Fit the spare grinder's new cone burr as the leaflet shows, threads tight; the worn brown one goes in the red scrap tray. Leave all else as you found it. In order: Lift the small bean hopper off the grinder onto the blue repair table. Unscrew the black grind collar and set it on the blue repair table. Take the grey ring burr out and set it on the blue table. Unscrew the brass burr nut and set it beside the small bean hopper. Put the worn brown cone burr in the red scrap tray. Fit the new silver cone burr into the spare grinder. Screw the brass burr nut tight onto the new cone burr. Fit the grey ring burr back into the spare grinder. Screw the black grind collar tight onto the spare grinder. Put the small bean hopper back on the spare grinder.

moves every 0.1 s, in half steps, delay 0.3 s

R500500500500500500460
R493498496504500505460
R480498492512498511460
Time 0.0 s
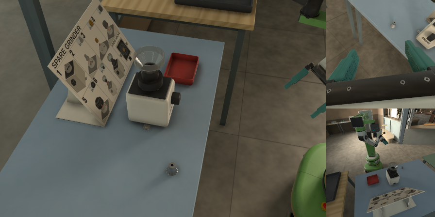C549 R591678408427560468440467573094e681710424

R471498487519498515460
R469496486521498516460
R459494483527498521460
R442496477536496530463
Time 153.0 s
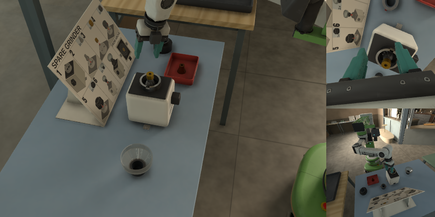C549 R483691475474597503591523535061e563643524

R487588547540444536500
R489590535542446536500
R490592524545450535500
R493590517544454532500
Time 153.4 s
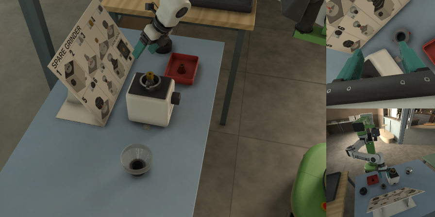C549 R480704491449586505559531575073e573651541

R495574509538464527500
R498554504530476520500
R498528499517488511500
R500510500507496504500
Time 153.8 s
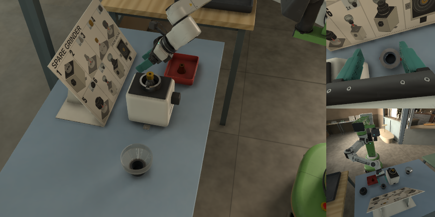C549 R477723496427568506520513597073e578660547

R499500502
hold
hold
R501518498
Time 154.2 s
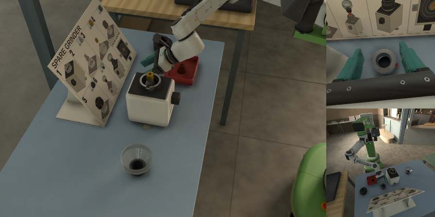C549 R477730497421560506508500600073e579664548

R502538501
R502544501e497526494
R500532500
R499518497
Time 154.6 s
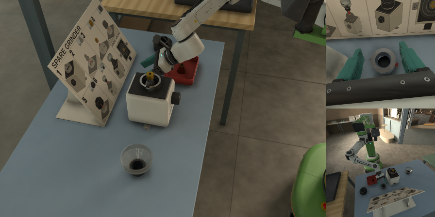C549 R477733497421561507508500600073e579665547

hold
hold
R502498501500500500474
hold
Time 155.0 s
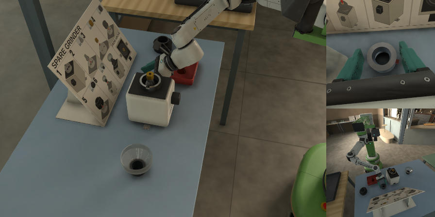C549 R477739497421560507509500600073e578670546

hold
hold
hold
hold
hold
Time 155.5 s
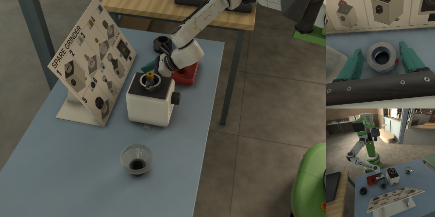C549 R477739497421560507509500600069e578670547

hold
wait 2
R500476500
R499448497500498500500
R500416496500494500500e503438506
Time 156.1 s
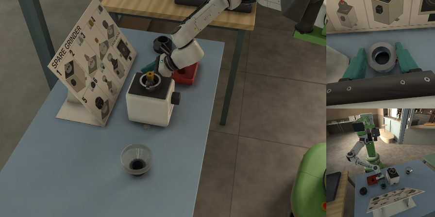C549 R477739497421560507509500600058e578670547

R502398492500492500500e508426511
R504388484499490502500e508420506
R506388476499490502500e510422503
R506390467500490500500e508428497
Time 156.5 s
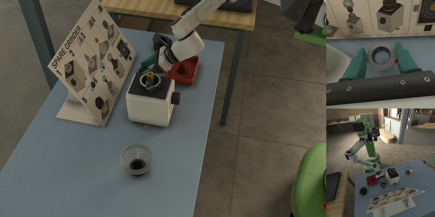C549 R477727496421561505506500600058e579663548

R508394459500490500500e505432491
R510400446500490500500e501436485
R514406435500490500500e496442478
R516418422500490500500e489450469
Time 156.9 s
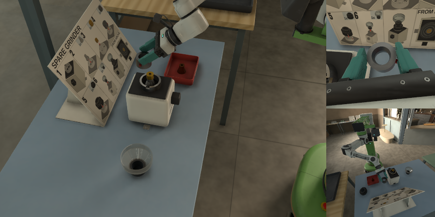C549 R478707492420561500500500600058e581647549

R519432415499490502500e483458464
R520454405499490502500
R520478405500490500500
R516510425500492500500
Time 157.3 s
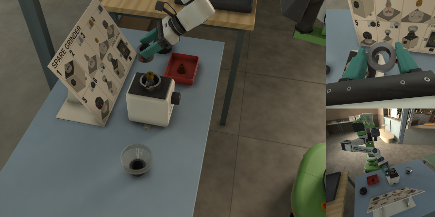C549 R481687477421561493492500600058e580635544

R510528455
R506524480500496500500
R504508493
hold
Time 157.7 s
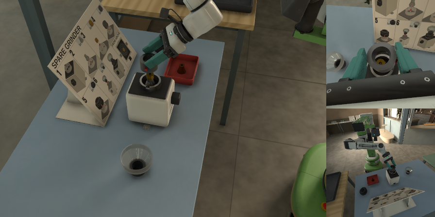C549 R485684460421561489486500599058e574632536

hold
hold
R498516499501500494500
R496532500502500488500
R496538498502502483500
